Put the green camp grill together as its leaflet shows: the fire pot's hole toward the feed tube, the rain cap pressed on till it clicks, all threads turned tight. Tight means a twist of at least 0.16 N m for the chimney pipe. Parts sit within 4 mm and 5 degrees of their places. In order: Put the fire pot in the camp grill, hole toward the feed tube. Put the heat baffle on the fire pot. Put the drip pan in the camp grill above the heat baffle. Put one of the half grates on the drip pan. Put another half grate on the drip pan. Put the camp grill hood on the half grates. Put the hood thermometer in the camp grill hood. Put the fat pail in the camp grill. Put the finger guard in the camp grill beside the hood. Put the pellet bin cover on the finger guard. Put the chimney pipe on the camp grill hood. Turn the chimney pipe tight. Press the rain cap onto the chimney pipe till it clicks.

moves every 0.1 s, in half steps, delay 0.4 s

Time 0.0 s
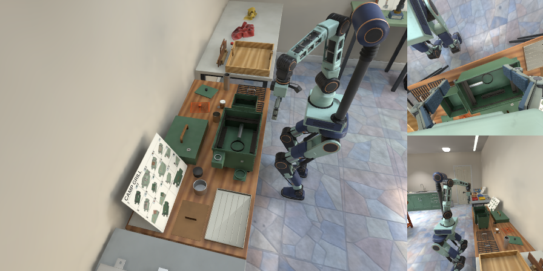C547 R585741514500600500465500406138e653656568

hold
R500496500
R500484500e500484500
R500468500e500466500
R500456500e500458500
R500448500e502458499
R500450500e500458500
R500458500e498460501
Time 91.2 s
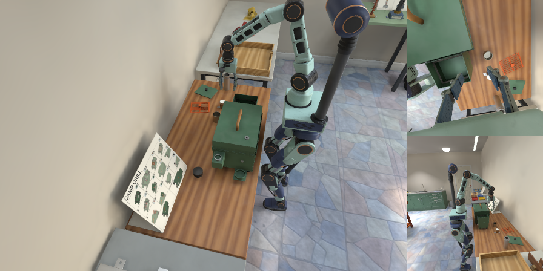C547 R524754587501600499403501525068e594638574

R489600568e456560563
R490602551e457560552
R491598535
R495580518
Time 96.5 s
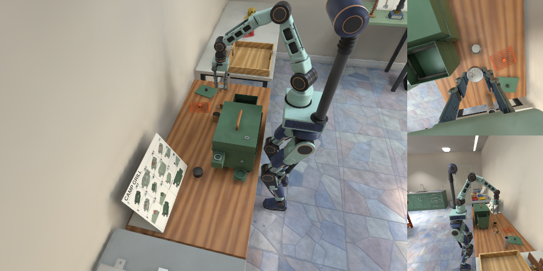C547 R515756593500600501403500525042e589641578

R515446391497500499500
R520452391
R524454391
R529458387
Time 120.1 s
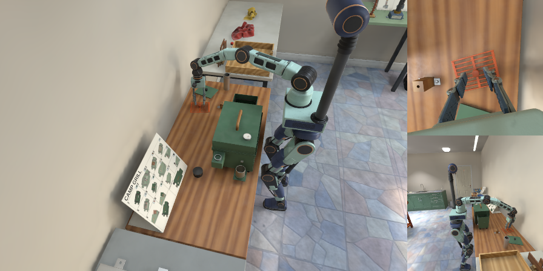C547 R478815623500598479400501503048e550712602

hold
hold
R500500500500500500460
R500500500500500500460
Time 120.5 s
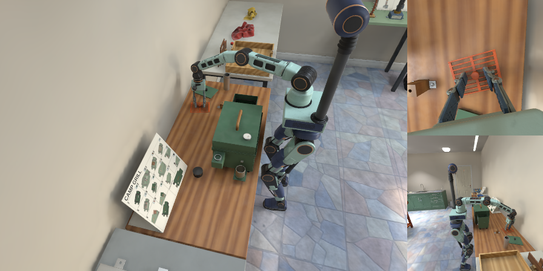C547 R478819623499598479400500503048e550714602

R500500500500500500460
R500500500500500500461
hold
hold
hold
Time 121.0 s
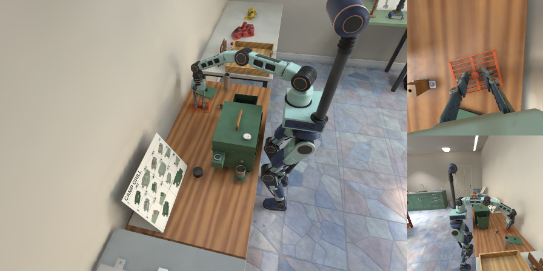C547 R478819623499598479400500503027e550714602

hold
hold
hold
R500478500
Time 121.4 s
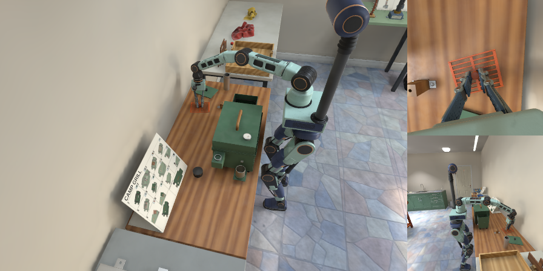C547 R478819623499598479400500503021e550714602

R500450500e510460509
R501418502
R506402499499502498500
R520394491499504498500
R536394482497504499500
R552400475498506501500
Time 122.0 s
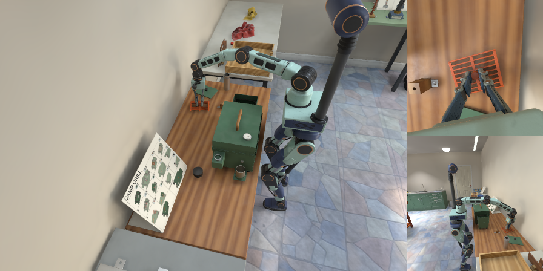C547 R478812623499598480400500503021e552706603

R563408470499506498500
R573416463498506496500
R579424461497508497500
R586430458497508499500e576406473
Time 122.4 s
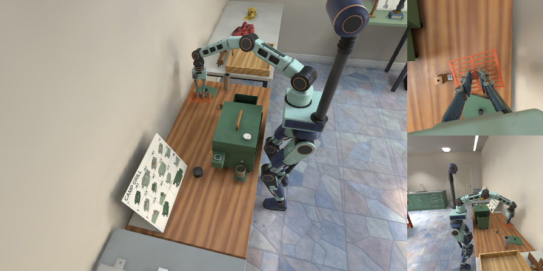C547 R483789620498598479400499506020e560682602

R590436456497508499500e578416468
R591444453498508496500e575424458
R595452452498508496500
R598460450497508497500
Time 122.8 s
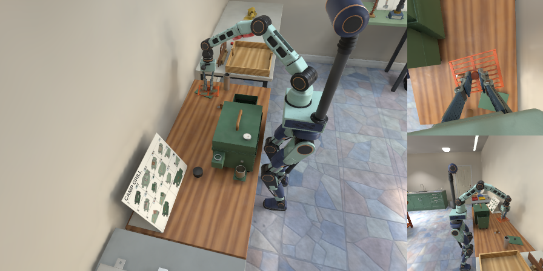C547 R500771612497598480401499512020e575658596

R598470450497508499500
R593488453497508499500
R584506457497508497500
R559524470498506496500
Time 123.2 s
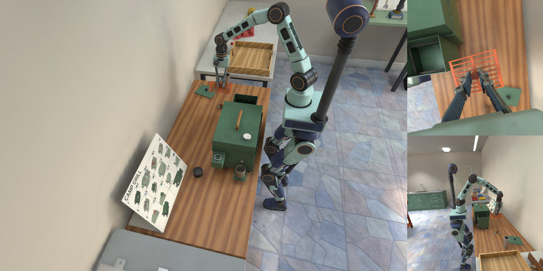C547 R521760602496598480402500518020e593642584

R528532485499504498500
R510524493
hold
hold
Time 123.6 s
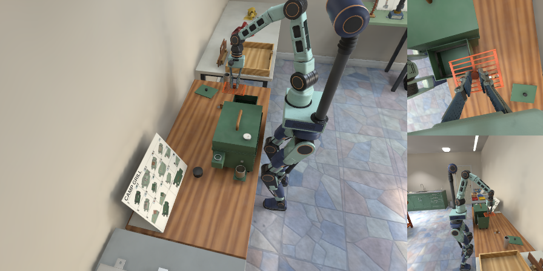C547 R540759592495598479403500524020e604635574

hold
hold
hold
hold
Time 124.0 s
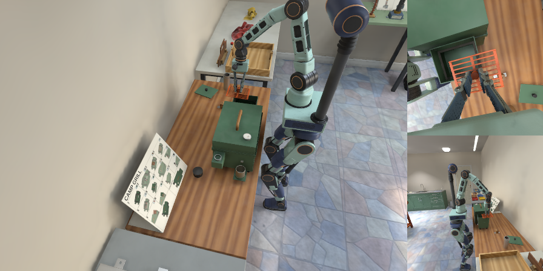C547 R543763591495598479403501525020e603636575

R509502485
R518506470499500498500
R523506459501500497500
R525506454501500497500
R527504453
R524506456499498498500
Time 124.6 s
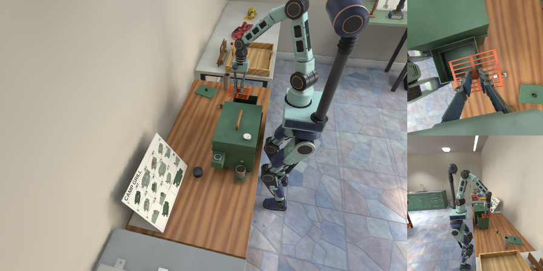C547 R544763589495598479403501525020e604635573

R517508469
R510510483499500498500
R505512491
R501512497
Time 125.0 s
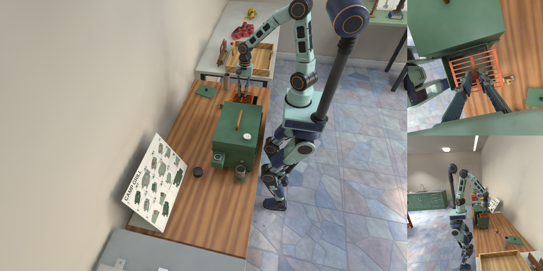C547 R549765579497598480403502525020e607633567

R500508500
hold
hold
R500518500
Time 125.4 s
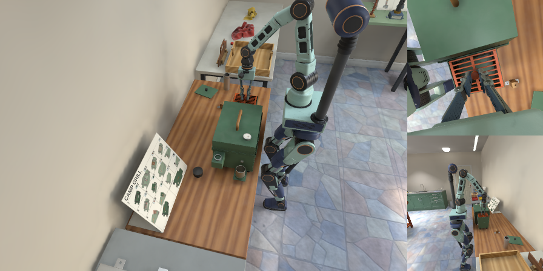C547 R551767575498598479403503525020e606633568

R500534500
R500536500
R500528500
R500516500
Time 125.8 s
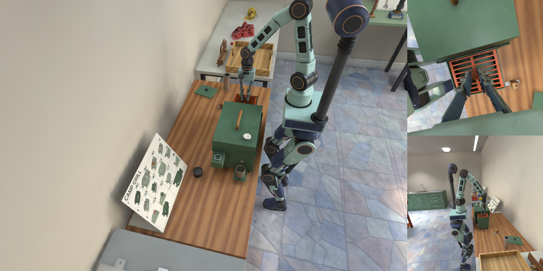C547 R551768575498598479403503525020e605634569

hold
hold
R500502500501500502517
hold
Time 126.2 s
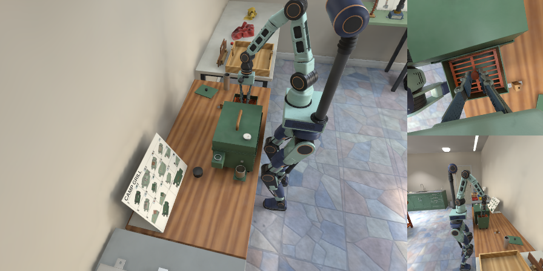C547 R551776575498598479403504525021e600636574

hold
hold
R500498500
hold
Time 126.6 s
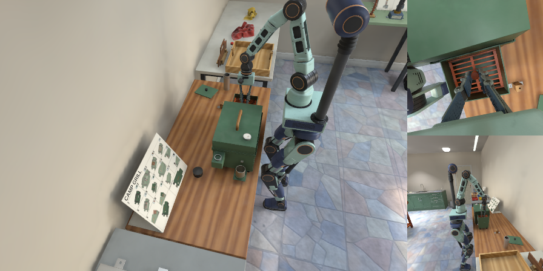C547 R551776575498598479403504525026e600636574

hold
hold
R500476500
R497450503500500500510
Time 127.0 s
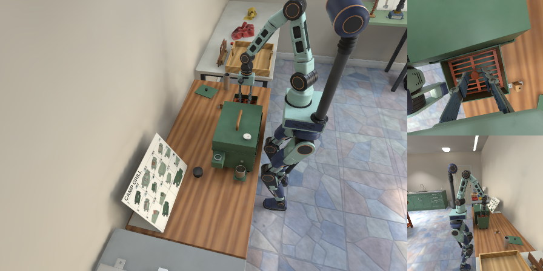C547 R551776575498598479403503525038e600636574

R488432518504498498500
R476430539507496497500
R455450566510494498500
R440476588512494497500e471516543
R435498596512494497500
